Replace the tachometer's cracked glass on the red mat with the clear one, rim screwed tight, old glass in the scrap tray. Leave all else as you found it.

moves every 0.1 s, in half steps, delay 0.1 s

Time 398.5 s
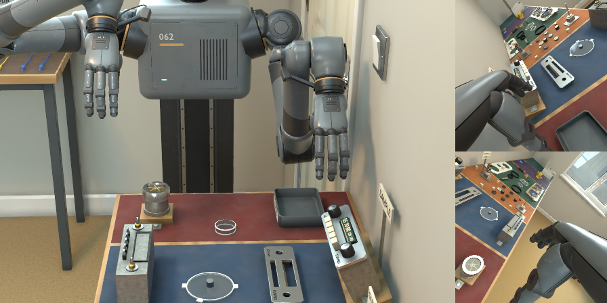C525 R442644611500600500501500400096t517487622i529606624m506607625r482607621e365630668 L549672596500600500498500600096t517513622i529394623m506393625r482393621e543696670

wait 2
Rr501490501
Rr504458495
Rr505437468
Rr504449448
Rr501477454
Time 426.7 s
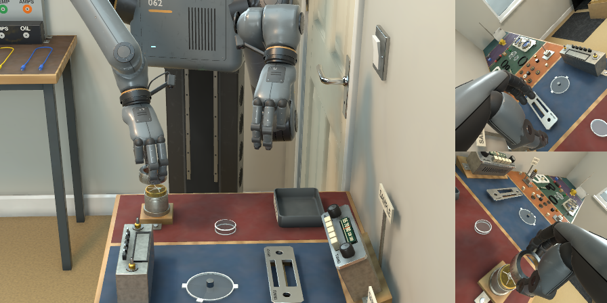C525 R461677602500600500529500404050t516513624i527580625m506580625r486543556e402570664 L519652585500600499520501598059t517491624i527416625m506415625r487460567e530677658

R468458418500514500500e469524496 L472508510t500494500i500504500m500504500r500500499e525506510
R470460415500514500500 L452518521500494500500t500499500i500501500m500502500r500501500e530510516
R472460416500514500500 L435526529500492500500t500496500i500503500m500503500r500501500e529512522
R470460419500514500500 L423532535500492500500t500501500i500499500m500501500r500500501e519514522
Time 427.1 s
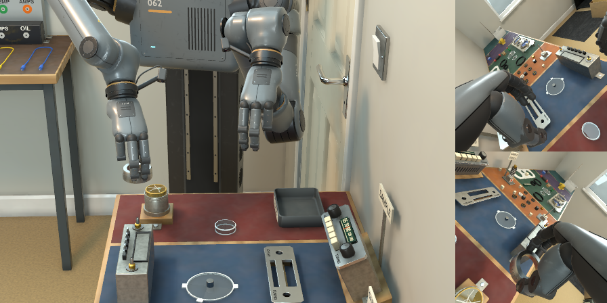C525 R455668584500600501519501402050t516513624i527580625m506580625r486543556e397576662 L509656589500600499515501599054t517488624i527418625m506418625r487460567e536679661

R471464425497512501500 L418534536502492501500i500499500m500499500e496514524
R478474444497508501500 L419538535502490501500i500499500m500499500e497512519
R487482465498506499500 L419540535500490500500e503508514
R496492485 L423542535500492500500e493510514
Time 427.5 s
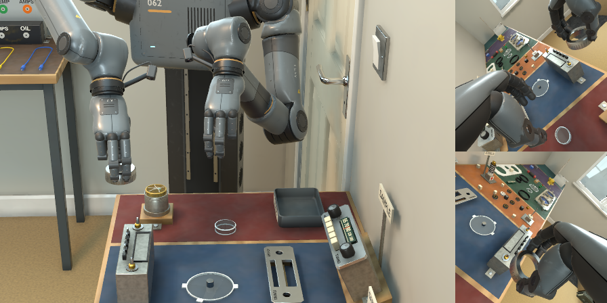C525 R450662571500600500512500401050t516513624i527580625m506580625r486543556e396580659 L491664596501600500508500600054t517489624i527418625m506418625r487460567e536681665

L423544535499492502500e483510518
R500498500 L424546533501492503500e496504507
R501498498499500502500 L424548533502492501500e493502503
R500500500 L428548531500492500500e482504505
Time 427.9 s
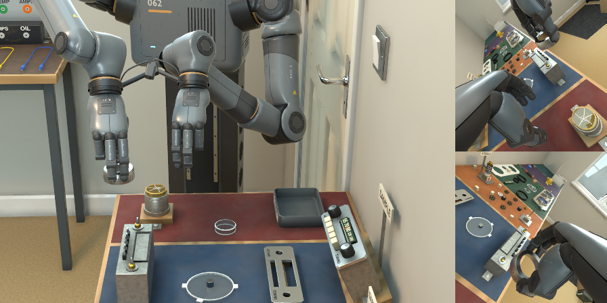C525 R450662570500600500511500401050t516513624i527580625m506580625r486543556e397580659 L475674604500600500502500600055t517489624i527418625m506418625r487460567e534682667

L432544529500494500500e489498495
L449532521500496500500e496496492
L469520513e494498498
L486512507501498503500e493502503
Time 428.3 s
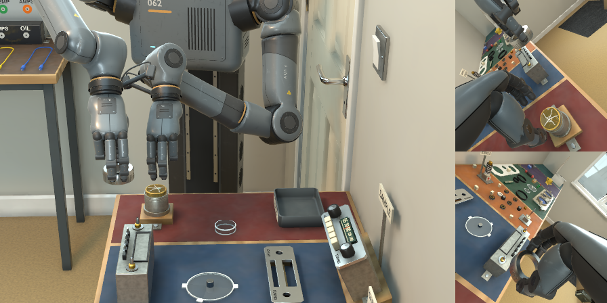C525 R450662570500600500511500401050t516513624i527580625m506580625r486543556e397580659 L463681609501600499498501600055t517489624i527418625m506418625r487460567e532682666

hold
hold
hold
hold
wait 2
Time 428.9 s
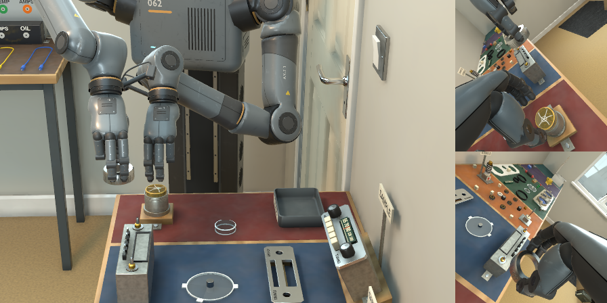C525 R450662570500600500511500401050t516513624i527580625m506580625r486543556e397580659 L463682609500600500498500600055t517489624i527418625m506418625r487460567e532682667

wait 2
L501506498
Rt506537490 L501514498501500498500
L501526496
L499534494
L499532497
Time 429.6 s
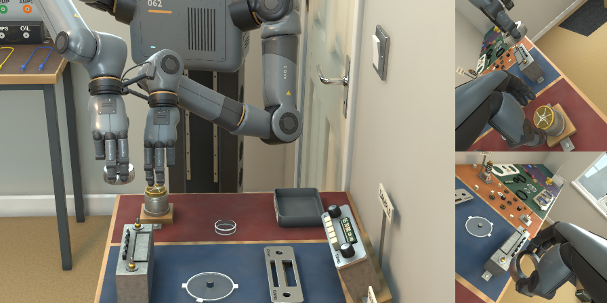C525 R450662570500600500511500401050t518513624i527580625m506580625r486543556e397580659 L463686608501600500498500600055t517489624i527418625m506418625r487460567e533683668

L499528497
Rt503538490 L500524500
L500518500
L500512500
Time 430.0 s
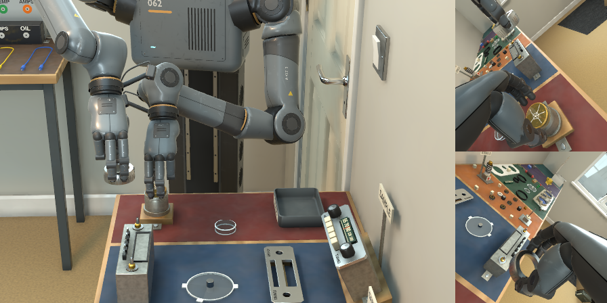C525 R450662570500600500511500401050t519513624i527580625m506580625r486543556e397580659 L463692608500600500498500600055t517489624i527418625m506418625r487460567e535684670

L500506500
Rt502538490
hold
hold
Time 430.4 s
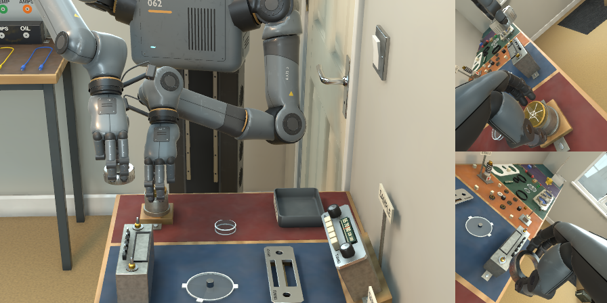C525 R450662570500600500511500401050t518513624i527580625m506580625r486543556e397580659 L463693607500600500498500600055t517489624i527418625m506418625r487460567e535684670

L500502500t500495500i500505500m500505500
hold
Li500505500m500505500
Lt500496500i500505500m500505500
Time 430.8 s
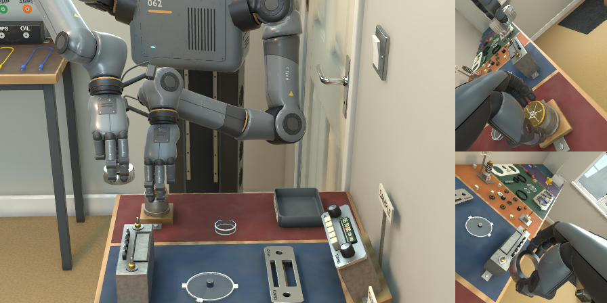C525 R450662570500600500511500401050t517513624i527580625m506580625r486543556e397580659 L463694607500600500498500600047t517485624i526422625m506422625r487460567e535684671

Lt500501500i500505500m500505500
L500500500500498500500i500500499m500505500
Lt500496499i500502499m500501499r500500499
Lt500492499i500503500m500502499r500500498
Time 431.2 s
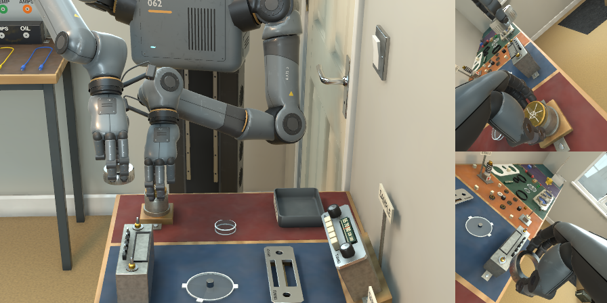C525 R450662570500600500511500401050t517513624i527580625m506580625r486543556e397580659 L463693607500600500497500600044t517486624i526424624m506426625r487460567e535684670

L501498503r500500497
L501494503i500504500m500503500r500500497
L500490500i500505499m500504499r500500497
L501482498t501494500i499506499m500505499
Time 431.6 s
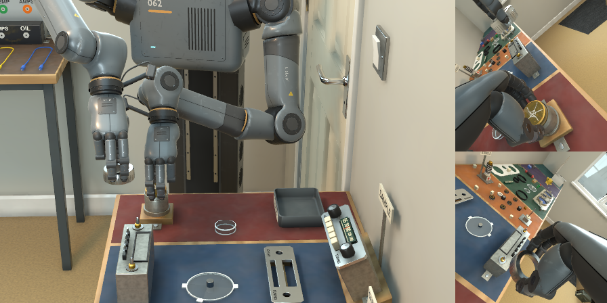C525 R450662570500600500511500401050t517513624i527580625m506580625r486543556e397580659 L463693608500600500497500600040t517482623i526425625m506426625r487460564e534684670

L506470499500498500500t501492499i500506499m500505499r500499498
L512466501t501490499m500505499r500500497
L513472499499496502500t501489498i500506499m500505499r500500497
L511482498t501488498i499507499r500500497
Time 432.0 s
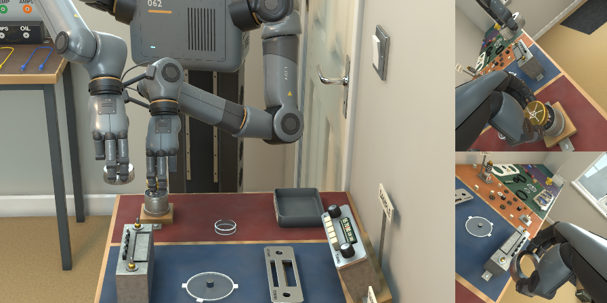C525 R450662571500600500511500401050t517513624i527580625m506580625r486543556e397580659 L465687607500600500495500600039t517482624i526426624m506428624r487459561e533683669

L506490499
L503496499
Lr500499498
hold
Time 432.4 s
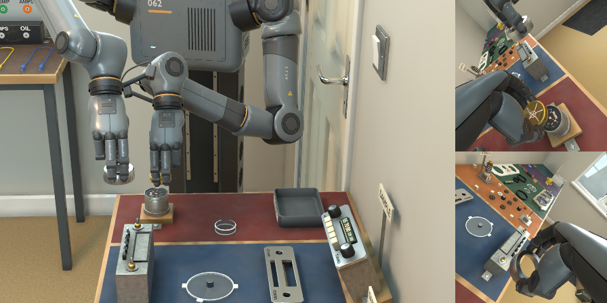C525 R450662570500600500511500401050t517513624i527580625m506580625r486543556e397580659 L466685607500600500494500600038t517482623i526426625m506428624r487459558e533683669

Rt502537490
L512502496501496498500
L541504489500488500500
L583510481500478500500e524514536
L623516479500468500500e529522561
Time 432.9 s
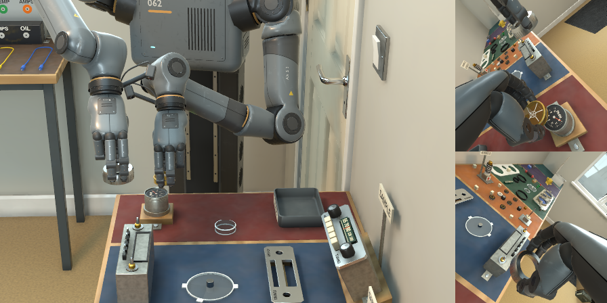C525 R450662570500600500511500401050t515513624i527580625m506580625r486543556e397580659 L472686605500600500488500599038t517482623i526426625m506428624r487458557e536685672

R503498499 L654522486500460500500r500499500e535524577
L678526497498456499500t501487498i499508499m500506499e540520587
R502500501t505538490i499481497 L685526511499456497500t501485497i499509498m500507498e538516593
L678522526501458498500t501484497e530510592
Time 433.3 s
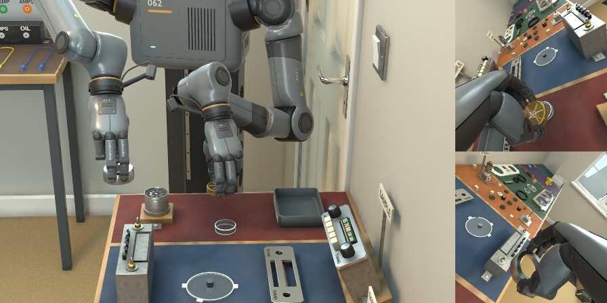C525 R450662570500600500511500401050t515513624i527580625m506580625r486543556e397580659 L506691603499600500459500591038t517482623i526426625m506428625r486457557e544689691

R499500502 L658514534499464497500e521504584
L624508535499472497500e514500565
L585504528499480497500e509500544
L543502515
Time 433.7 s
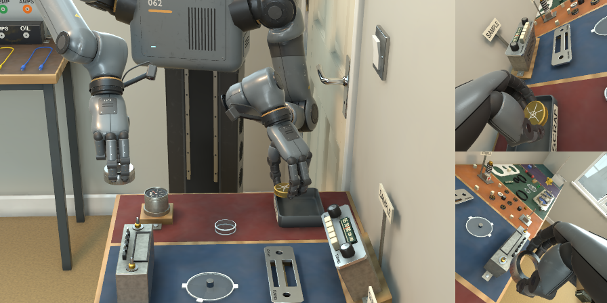C525 R450662571500600500511500401050t516513624i527580625m506580625r486543556e397580659 L537694610499600500439500579038t516482623i526426624m506428624r486457557e547689705

L512500503t502487498i499508499m500506498
Lt502488498i500507499m500505499
Lt502489498
R500498500 Lm500504499
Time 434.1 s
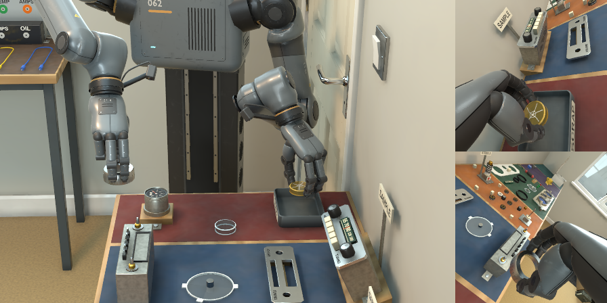C525 R450662570500600500511500401050t516513624i527580625m506580625r486543556e397580659 L540694611500600500437500578038t517482623i526426624m506428624r486457557e548689706

hold
L500500500
L499508502
L499516502
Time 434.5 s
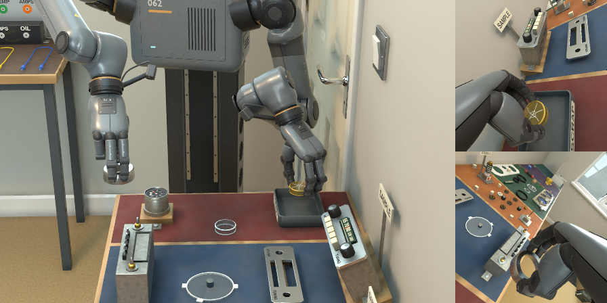C525 R450662570500600500511500401050t516513624i527580625m506580625r486543556e397580659 L540694611500600500437500578038t517482623i526426624m506428625r486457557e548689706

L499526504
L499536504
L498538503
L499536502
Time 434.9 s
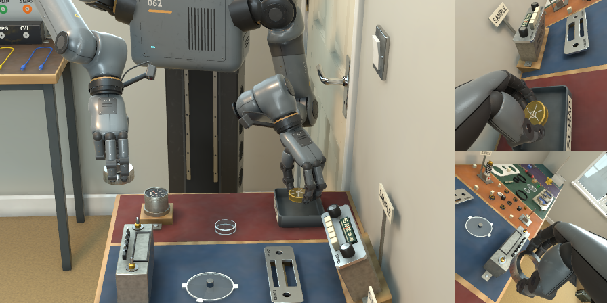C525 R450662570500600500511500401050t516513624i527580625m506580625r486543556e397580659 L540700612500600500437500578038t517482623i526426624m506428625r486457557e548689711

L500530500
L500522500
L499514502
Rt506538489 L499508502
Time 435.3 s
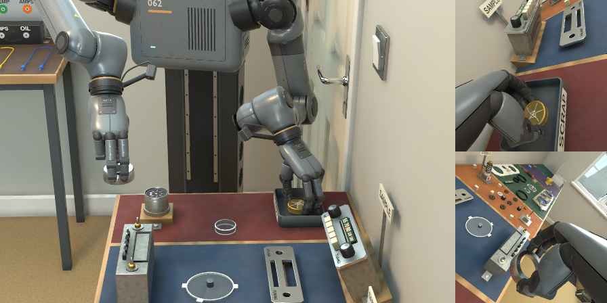C525 R450662570500600500511500401050t516513624i527580625m506580625r486543556e397580659 L540706612500600500437500578038t517482623i526426624m506428625r486457557e548689713

hold
hold
Lt500494499i500504499m500503499
L500502500500498500500t500499500i500501500m500501500
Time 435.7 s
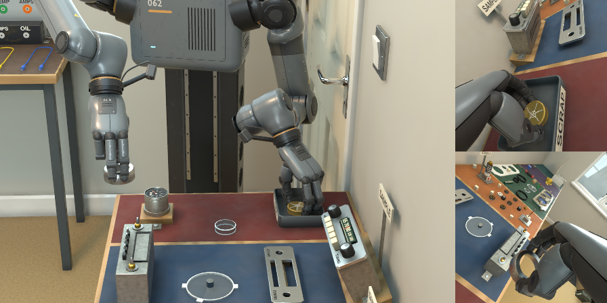C525 R450662570500600500511500401050t518513624i527580625m506580625r486543556e397580659 L540707612500600500437500578038t517482623i526426624m506428625r486457557e548689713

Lt500501500i500499500m500499500
Lt500501500i500498500m500498500
Rt503537489 Lt500502500i500497500m500497500
L500500500500498500500t500503500i500497500m500497500
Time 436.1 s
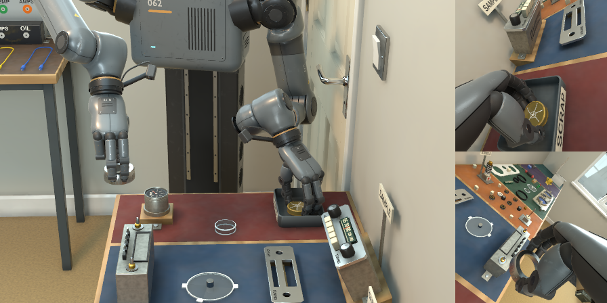C525 R450662570500600500511500401050t518513624i527580625m506580625r486543556e397580659 L540707612500600500436500577042t517484623i526425624m506427625r486457557e547689713

L500496500t500507500i501493500m500490500r500501503
L500488500t500507500i501493500r500501505
L498470499t500502500i500496500m500494500r500501505
L492456497500502500500r500501505
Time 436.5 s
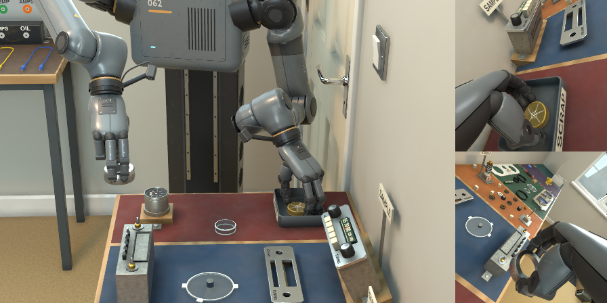C525 R450662570500600500511500401050t518513623i527580625m506580625r486543556e397580659 L540705612500600500436500576056t517490623i527418624m506418625r487458560e547689712

L473454487500506500500i500501500r500501505
Rt502537490 L452458478500512500500m500501500e491504448
L429470469500516500500e487502441
L412484462502520501500r500500501
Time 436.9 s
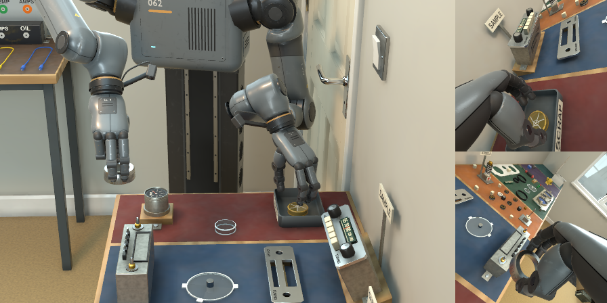C525 R450662570500600500511500401050t517513623i527580625m506580625r486543556e397580659 L532695608500600499440501580055t517489623i527418624m506417625r487459566e545690702

L404494460502522501500e484498438
L404500460500522500500e498492438
L410508461499522502500e494492445
L418512464499520502500e481494456
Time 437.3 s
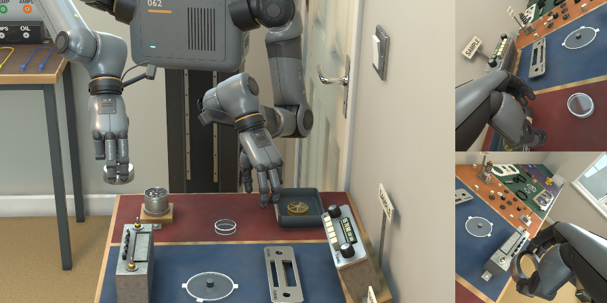C525 R450662570500600500511500401050t516513623i527580625m506580625r486543556e397580659 L512694600501600500454500589054t517489623i527418624m506418625r487459566e542689688

L439512473499514502500
L461508483499510502500
L480504494
hold
